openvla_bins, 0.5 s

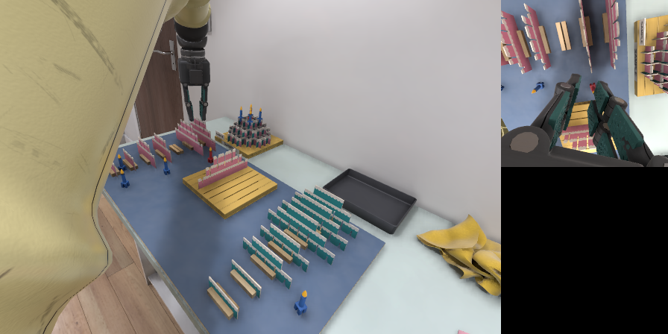R -162 -164 734, -6 85 52, 95 -11 28, 22. Camera 1229, 6 -85 -53

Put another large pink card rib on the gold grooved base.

108 116 162 132 70 93 50
